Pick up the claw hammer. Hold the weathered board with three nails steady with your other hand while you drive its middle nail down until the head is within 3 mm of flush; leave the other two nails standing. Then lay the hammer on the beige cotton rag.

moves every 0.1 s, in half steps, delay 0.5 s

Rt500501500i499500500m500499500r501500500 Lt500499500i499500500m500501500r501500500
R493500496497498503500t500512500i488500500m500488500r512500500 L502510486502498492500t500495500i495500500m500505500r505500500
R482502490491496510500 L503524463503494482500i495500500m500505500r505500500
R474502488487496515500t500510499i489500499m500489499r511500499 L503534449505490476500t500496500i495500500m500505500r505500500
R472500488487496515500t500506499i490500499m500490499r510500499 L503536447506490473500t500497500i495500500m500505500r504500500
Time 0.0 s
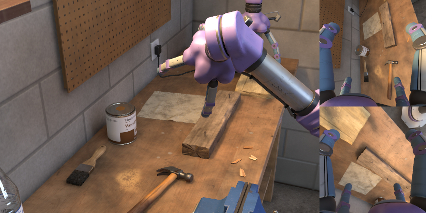C527 R584643641500600500455500411195t500390679i609500679m500609679r391500679 L526600503492559580600504507195t500610679i610500679m500390679r390500679

R472498488489496516500t500505500i489500500m500489500r511500500 L505536447506490473500t500497500i495500500m500505500r505500500
R470498487489496517500t500506500i488500500m500488500r512500500 L504538445504490472500t500497500i496500500m500504500r504500500
R472496488487498517500t500507500i487500500m500487500r513500500 L503536447504490474500t500497500i496500500m500504500r504500500
R472496490489498517500t500508500i488500500m500488500r512500500 L503534447505492475500t500497500i496500500m500504500r504500500
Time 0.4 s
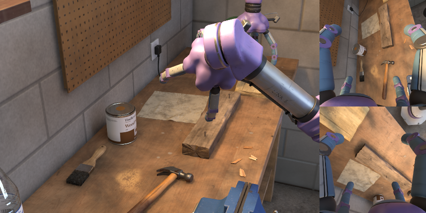C527 R581643640495600496457494410177t500402679i598500679m500598679r402500679 L526603498494559581599496510190t500605679i605500679m500395679r395500679

R470494487489498517500t500508500i488500500m500488500r512500500 L504538445506492473500t500497500i496500500m500504500r504500500
R470492487489496517500t500509500i488500500m500488500r512500500 L505536447504490472500t500497500i496500500m500504500r504500500
R470492489489498517500t500509500i488500500m500488500r512500500 L505536447504490474500t500496500i496500500m500504500r504500500
R472490490489498517500t500510500i488500500m500488500r512500500 L505536447505490475500t500496500i496500500m500504500r504500500
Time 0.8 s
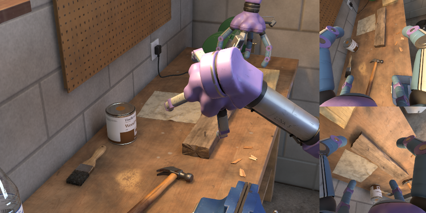C527 R575643637484598486461481410156t500409679i585500679m500585679r416500679 L528611486499556583595475518180t500601679i599500679m500401679r401500679

R472490490489498517500t500510500i488500500m500488500r512500500 L503536447506490473500t500496500i496500500m500504500r504500500
R472488490490498518500t500512500i488500500m500488500r512500500 L503536447506490473500t500497500i496500500m500504500r504500500
R478492491492500512500t500512500i488500500m500488500r512500500 L503526461504494480500t500497500i496500500m500504500r504500500
Rt500512500i489500500m500489500r511500500 L503512482t500497500i495500500m500504500r504500500
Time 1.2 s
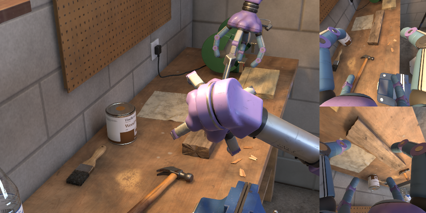C527 R568641634472593478466469411130t500420679i570500679m500570679r430500679 L529618475504552585587456523171t500597679i594500679m500406679r406500679

R498500501499500502500t500512500i495500500m500495500r505500500 L501502498t500496500i495500500m500505500r505500500
Rt500512500i496500500m500496500r504500500 Lt500496500i495500500m500505500r505500500
Rt500504500i499500500m500499500r501500500 Lt500496500i495500500m500505500r505500500
Rt500507498i485500496m500485496r515500496 Lt500497500i495500500m500505500r505500500
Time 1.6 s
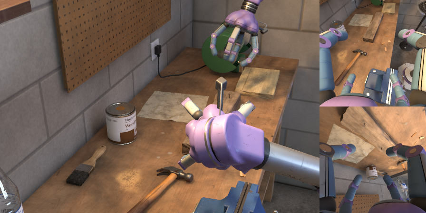C527 R562639631461587470472458414102t500434679i555500679m500555679r445500679 L530626464507547588574439526161t500592679i589500679m500411679r411500679

Rt500505500i499500500m500499500r501500500 Lt500496500i495500500m500505500r505500500
Rt500510498i487500496m500487496r513500496 Lt500496500i495500500m500505500r505500500
Rt500499501i506500502m500506502r494500502 Lt500496500i495500500m500505500r505500500
R499500498t500499501 Lt500496500i495500500m500505500r505500500
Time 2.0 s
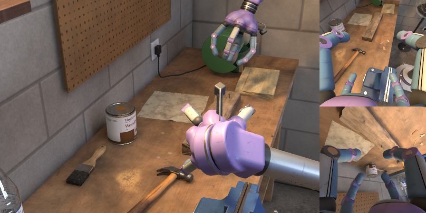C527 R561638632460586470472457414081t500448679i548500679m500548679r452500679 L530627463508547588573437526152t500588679i584500679m500416679r415500679

R500500494498500501500 Lt500496500i495500500m500505500r505500500
R499502489495498503500 Lt500496500i495500500m500505500r505500500
R498504487495496503500 Lt500496500i495500500m500505500r505500500
R497504480494494505500 Lt500496500i495500500m500505500r505500500
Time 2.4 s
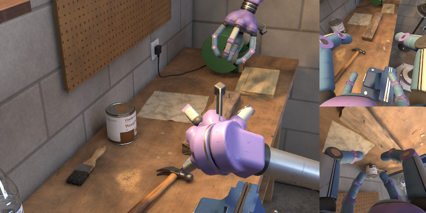C527 R561638631460587470472457414062t500457677i538500677m500538677r462500677 L530627463508547588573437526141t500582679i578500679m500422679r422500679

R497502476492494506500 Lt500495500i495500500m500505500r505500500
R495504474489494507500 Lt500495500i495500500m500505500r505500500
R495504467489494507500 Lt500495500i495500500m500505500r505500500
R494502463487492509500 Lt500495500i495500500m500505500r505500500
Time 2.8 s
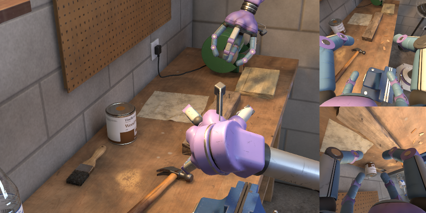C527 R561639630459585467474455415072t500454679i545500679m500545679r455500679 L530627463508547588573438526130t500577679i572500679m500428679r428500679

R493502460486492511500 Lt500495500i495500500m500505500r505500500
R492502458486492513500 Lt500495500i495500500m500505500r505500500
R493498454483492514500 Lt500495500i495500500m500505500r505500500
R493496454481492515500 Lt500495500i495500500m500505500r505500500
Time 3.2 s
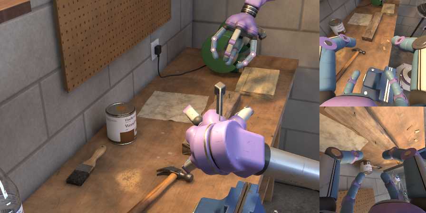C527 R560639624457581460479449417072t500454679i546500679m500546679r454500679 L530627463508547588573438526118t500572679i566500679m500434679r433500679

R491494452480492517500 Lt500495500i495500500m500505500r505500500
R492492450480494517500 Lt500495500i495500500m500505500r505500500
R489490451480494517500 Lt500495500i495500500m500505500r505500500
R489488453478496518500 Lt500495500i495500500m500505500r505500500
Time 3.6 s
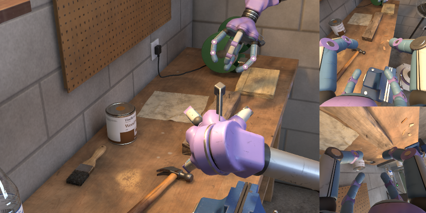C527 R558639615454573450489439421072t500454679i546500679m500546679r454500679 L530627463508547588573438526106t500565679i561500679m500439679r439500679

R489484453477498520500 Lt500494500i495500500m500505500r505500500
R488482455477500520500 Lt500494500i495500500m500505500r505500500
R489482459477502520500 Lt500494500i495500500m500505500r505500500
R490482464477506520500 Lt500494500i495500500m500505500r505500500
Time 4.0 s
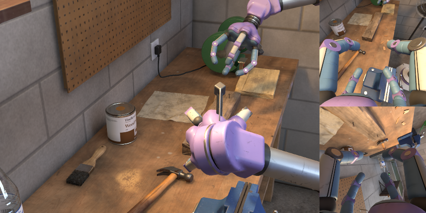C527 R557637604449560438501428430072t500454679i546500679m500546679r454500679 L530627463508547588573438526094t500559679i555500679m500445679r445500679

R489480467477508520500 Lt500494500i495500500m500505500r505500500
R488480471478510518500 Lt500494500i495500500m500505500r505500500
R488482476478512518500 Lt500495500i495500500m500505500r505500500
R489484480478514517500 Lt500495500i495500500m500505500r505500500
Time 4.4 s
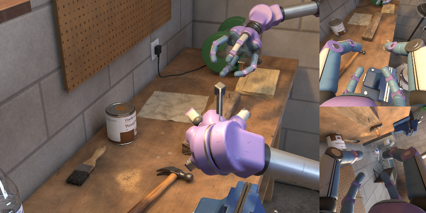C527 R554634595443543430511420441072t500454679i546500679m500546679r454500679 L530627463508547588573438526083t500553679i550500679m500450679r450500679

R490486485480516513500 Lt500495500i495500500m500505500r505500500
R488490490480518511500 Lt500495500i495500500m500505500r505500500
R487494494481520509500 Lt500495500i495500500m500505500r505500500
R485498500481522507500 Lt500495500i495500500m500505500r505500500
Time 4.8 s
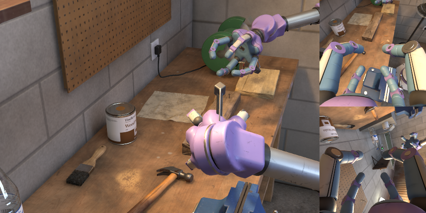C527 R551628587434520428522413456072t500454679i546500679m500546679r454500679 L530627463508547588573438526068t500544679i543500679m500457679r457500679

R483500509482524503500 Lt500495500i495500500m500505500r505500500
R477500520484526499500 Lt500495500i495500500m500505500r506500500
R469500533487528496500 Lt500495500i494500500m500506500r506500500
R460500544485530494500 Lt500495500i494500500m500506500r506500500
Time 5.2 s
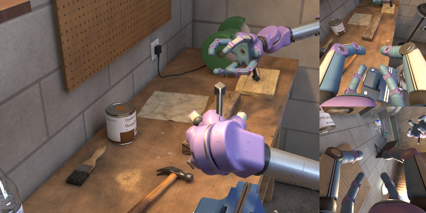C527 R549625584424503435525409466072t500454679i546500679m500546679r454500679 L530627463508547588573438526056t500538679i537500679m500463679r462500679

R455502553484532489500 Lt500495500i494500500m500506500r506500500
R454506555484532485500 Lt500495500i494500500m500506500r506500500
R456512550485528481500 Lt500495500i494500500m500506500r506500500
R458518538483522478500 Lt500494500i494500500m500506500r506500500
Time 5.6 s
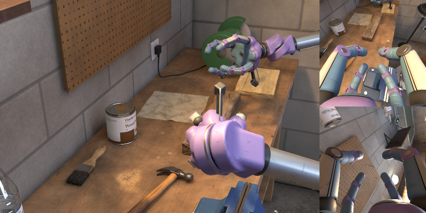C527 R544624587414495450521406474072t500454679i546500679m500546679r454500679 L530627463508547588573438526043t500531679i531500679m500468679r469500679

R462522522484516476500 Lt500494499i494500499m500506499r506500499
R469526505484510476500 Lt500494499i494500499m500506499r506500499
R474526488485504475500 Lt500495500i494500500m500506500r506500500
R478524475485498475500 Lt500496500i495500500m500505500r505500500
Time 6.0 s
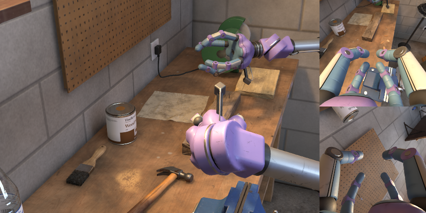C527 R534625599404499471507402481072t500454679i546500679m500546679r454500679 L530627463508547588573438526030t500525679i524500679m500475679r475500679

R478516462485492475500 Lt500496500i495500500m500505500r505500500
R478502454484488476500 Lt500498499i496500498m500504498r504500498
R474490453483486478500 Lt500492496i487500493m500513493r513500493
R471486458483486480500 Lt500499500i498500499m500502499r502500499
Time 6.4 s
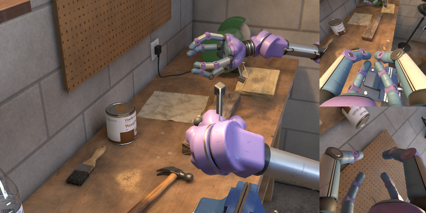C527 R528630603403511479491401492072t500454679i546500679m500546679r454500679 L530627463508547588573438526017t500519678i518500679m500482679r482500679

R465498463477490479500 Lt500495497i491500495m500509495r509500495
R466518459469492472500 Lt500499499i497500498m500503498r503500498
R470536447466494467500 Lm500504498
R477544437467492465500 Lr503500499
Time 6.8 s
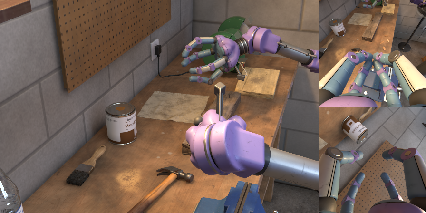C527 R522634594408527471471404503072t500454679i546500679m500546679r454500679 L530627463508547588573438526006t500514678i512500678m500487678r488500678

R482546426469492464500
R486542419471490464500
R491534410475486465500
R496528407478484468500
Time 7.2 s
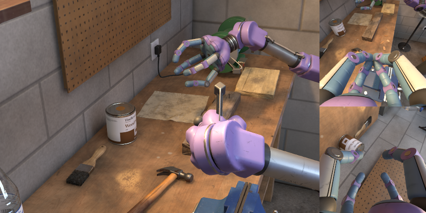C527 R516635584417536458453414519072t500454679i546500679m500546679r454500679 L530627463508547588573438526005t500513678i511500678m500488678r489500678

R498522408485486473500
R498518414492486477500
R498514422501488482500
R495512432512490487500
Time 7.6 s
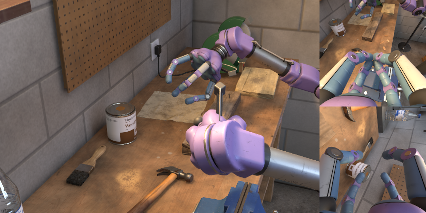C527 R513645567431545443431435532072t500454679i546500679m500546679r454500679 L530627463508547588573438526005t500513678i511501678m500488678r489501678

R492510443521492492500
R491510453526494497500
R490506464527494500500
R490502470529496500500
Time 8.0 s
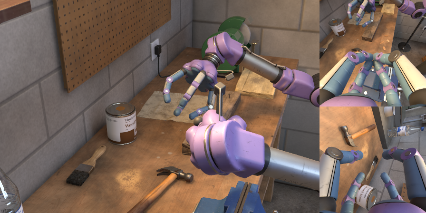C527 R513650547447550432417453529072t500454679i546500679m500546679r454500679 L530627463508547588573438526005t500513678i511501678m500488678r489501678

R491498474529498500500
R494494477527498500500
R496494480525498499500
R495490482523498500500
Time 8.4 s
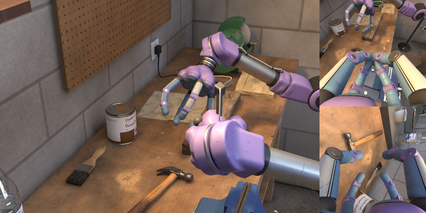C527 R512652537453561436414453519072t500454679i546500679m500546679r454500679 L530627463508547588573438526005t500513678i511501678m500488678r489501678

R498490485523500500500
R500488487521500500500
R500488487519500499500
R499488489519500499500
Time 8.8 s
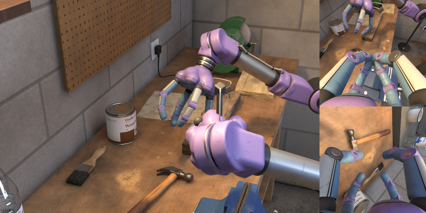C527 R510653531455574451413450505072t500454679i546500679m500546679r454500679 L530627463508547588573438526005t500513678i511501678m500488678r489501678

R501486490516500501500
R502486492515500500500
R502488494513500500500
R500488494511500499500
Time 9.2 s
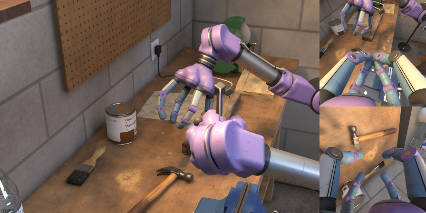C527 R510650528455581463413450497072t500454679i546500679m500546679r454500679 L530627463508547588573438526005t500513678i511501678m500488678r489501678

R502490494508500500500
R501492496506500500500
R501496498504500499500
R501496498504500501500
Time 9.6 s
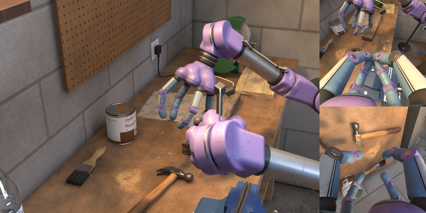C527 R510648527455585472413451491072t500454679i546500679m500546679r454500679 L530627463508547588573438526005t500513678i511501678m500488678r489501678

R502498499502500501500
hold
hold
R495534494505500491500
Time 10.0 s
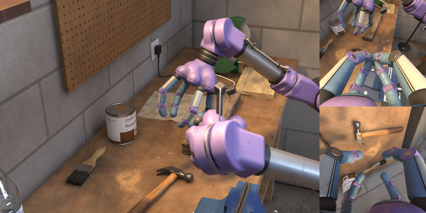C527 R510646526455586477413452488072t500454679i546500679m500546679r454500679 L530627463508547588573438526005t500513678i511501678m500488678r489501678

R491568489511500483500
R490584485513500479500
R492580485513500479500
R492580485512502481500
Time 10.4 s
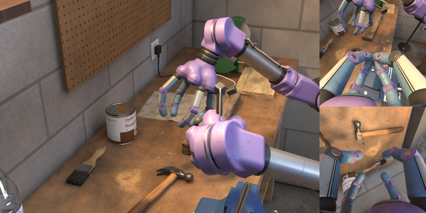C527 R510645526455587478413452487072t500454679i546500679m500546679r454500679 L530627463508547588573438526005t500513678i511501678m500488678r489501678

R490580485512502481500
R492574485511500483500
R493566488511500484500
R494560492508500486500
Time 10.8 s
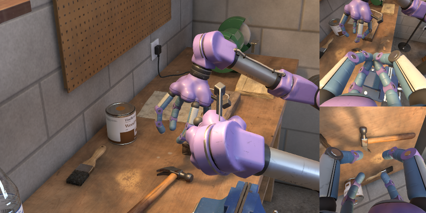C527 R509660524466593485408464484072t500454679i546500679m500546679r454500679 L530627463508547588573438526005t500513678i511501678m500488678r489501678

R497554497505500491500
R498544501502500494500
R500536500501500496500
R498526499501500498500
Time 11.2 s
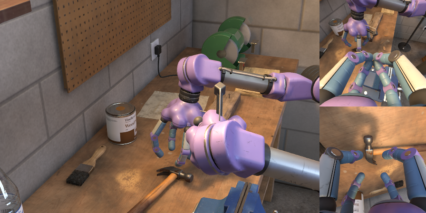C527 R508675521479597493404478482072t500454679i546500679m500546679r454500679 L530627463508547588573438527005t500513678i511501678m500488678r489501678

R498524499501500498500
R498514501
hold
R500506500498500499500
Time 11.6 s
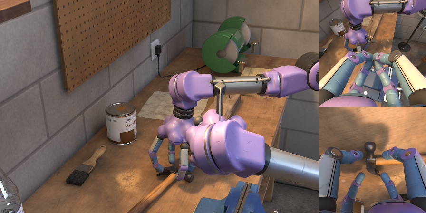C527 R507688520488599497403487481072t500454679i546500679m500546679r454500679 L530627463508547588573438526005t500513678i511501678m500488678r489501678

hold
Rt500498501
hold
Rt500503501i495500500m500495500r505500500
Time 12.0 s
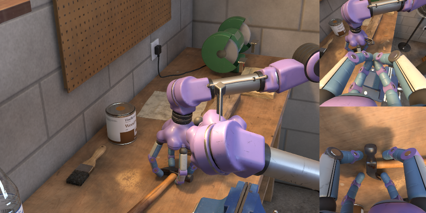C527 R507691520489599498402489481071t500455678i546500679m500546679r454500679 L530627463508547588573438526005t500513678i511501678m500488678r489501678

R499508498
Rt500504500i495500500m500495500r505500500
Rt500505500i495500500m500495500r505500500
Rt500505500i495500500m500495500r505500500
Rt500504500i495500500m500495500r505500500
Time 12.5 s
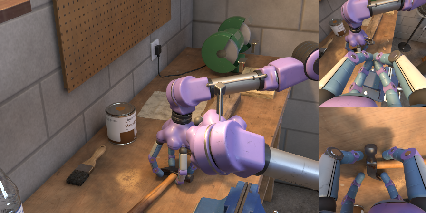C527 R507691520490599497402489481071t500456678i546500679m500546679r454500679 L530627463508547588573438526005t500513678i511501678m500488678r489501678

Rt500504500i495500500m500495500r505500500
Rt500504500i495500500m500495500r505500500
Rt500504501i494500500m500494500r506500500
R498506499t500504501i494500500m500494500r506500500
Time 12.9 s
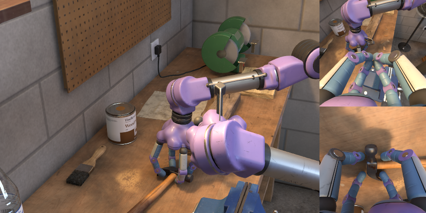C527 R508691520490599498402490481059t500461679i539500679m500539679r461500679 L530627463508547588573438526005t500513678i511501678m500488678r489501678

Rt500499501i494500500m500494500r502500500
Ri500500499m500494499r500500499
Rt500498500m500494500
Rt500507497i489501495m500491495r511500495
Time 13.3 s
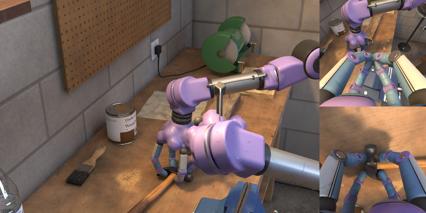C527 R508691520490599497402490481048t500465678i533500679m500533679r467500679 L530627463508547588573438526005t500513678i511501678m500488678r489501678

Rt500519492i473501487m500476486r527500487
Rt500528485i461501476m500463474r540500476
Rt500529484i459501473m499460472r542500473
Rt500527484
Rt500524486r539503474
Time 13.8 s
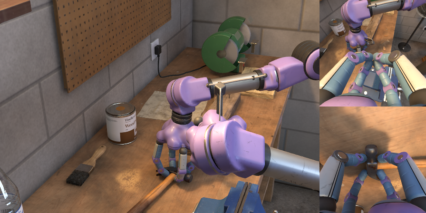C527 R507691520490599497402489481042t500466679i531499679m500527680r468500679 L530627463508547588573438526005t500513678i511501678m500488678r489501678

hold
Ri458498473r539506474
hold
hold
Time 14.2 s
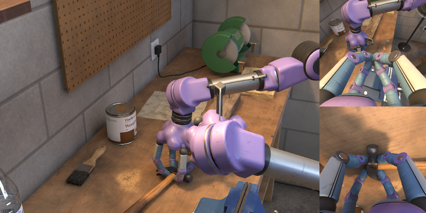C527 R507692521490599497402489481033t500472677i528500678m501525678r473498678 L530627463508547588573438526005t500513678i511501678m500488678r489501678

R502496499t500522487i458497472m500463474r539508474
R502486499
R502474501
R501462502t500521488i457496471m500462473r538510474
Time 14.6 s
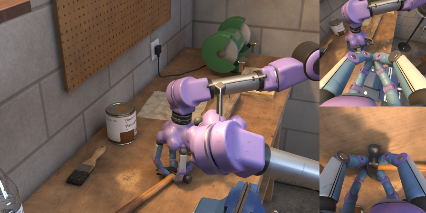C527 R507692520489599497402489481032t500473676i529502678m500524678r473497677 L530627463508547588573438526005t500513678i511501678m500488678r489501678

R503458503
R504458501m499463474r538511474
R502470501
hold
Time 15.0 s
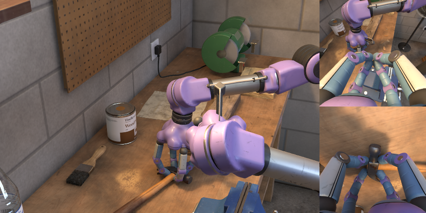C527 R508691521490599497402489481031t500474676i529502678m500525678r473497677 L530627463508547588573437526005t500513678i511501678m500488678r489501678

R499498502500500500500i456495470r537512475
hold
R499490502
R500466513498496501500t501519489i455495469r537513475
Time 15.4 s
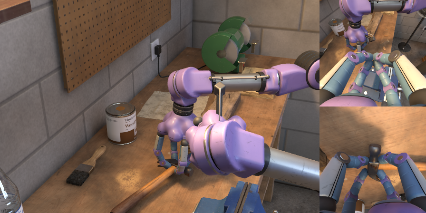C527 R508683521489599497402489481031t500475676i530502679m501525678r474497677 L530627463508547588573437526005t500513678i511501678m500488678r489501678

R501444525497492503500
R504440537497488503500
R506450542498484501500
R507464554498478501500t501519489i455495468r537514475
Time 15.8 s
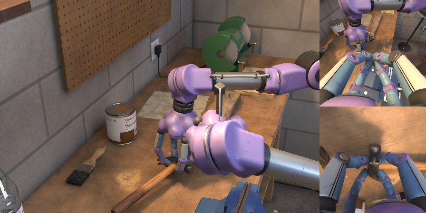C527 R508682521489599498402489481031t500475676i530502679m502525678r474498677 L530627463508547588573437526005t500513678i511501678m500488678r489501678

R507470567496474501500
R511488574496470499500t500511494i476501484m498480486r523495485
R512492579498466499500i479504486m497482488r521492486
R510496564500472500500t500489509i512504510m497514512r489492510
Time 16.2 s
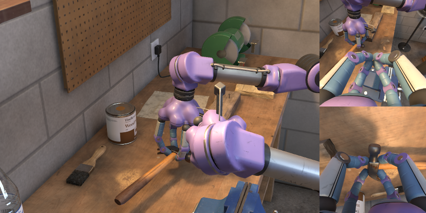C527 R509673526488599496404487476031t500475676i530501679m502525678r474499677 L530627463508547588573437526005t500513678i511501678m500488678r489501678

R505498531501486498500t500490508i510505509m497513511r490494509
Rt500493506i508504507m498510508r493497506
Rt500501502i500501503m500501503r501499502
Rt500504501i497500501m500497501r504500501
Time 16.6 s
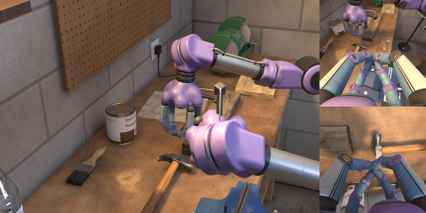C527 R510667537488599492409486462001t500486670i510496669m503507667r489509669 L530627463508547588573438526005t500513678i511501678m500488678r489501678

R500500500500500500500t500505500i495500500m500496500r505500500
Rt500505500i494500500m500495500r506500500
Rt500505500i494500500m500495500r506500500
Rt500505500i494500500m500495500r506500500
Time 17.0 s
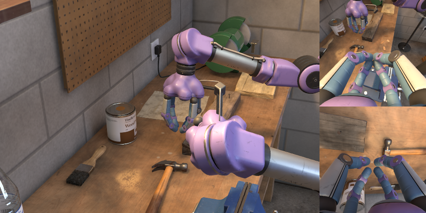C527 R512666547489599490416486447019t500478678i518499677m500516677r482500678 L530627463508547588573438526005t500513678i511501678m500488678r489501678

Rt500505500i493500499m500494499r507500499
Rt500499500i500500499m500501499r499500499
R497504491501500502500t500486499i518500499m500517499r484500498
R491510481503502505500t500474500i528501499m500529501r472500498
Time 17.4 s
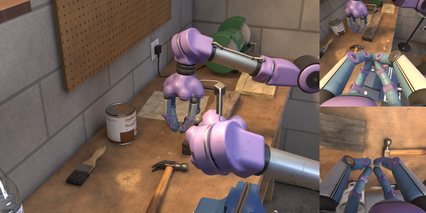C527 R512666547490599490416486447012t500482679i515500679m500514679r486500679 L530627463508547588573438526005t500513678i511501678m500488678r489501678

R489514474t500475500i531501500m500531500r468500500
R489514474503502505500t500481500
R489514474503502505500i511500500
R490516472503502505500
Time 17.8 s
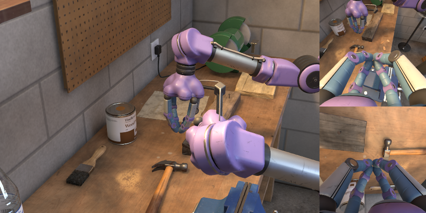C527 R512666547490599490416486447006t500486680i512499680m500512680r489500681 L530627463508547588573438526005t500513678i511501678m500488678r489501678

R487514473503502505500
R489514474505502506500
R489514474505502506500
R489514474503502505500
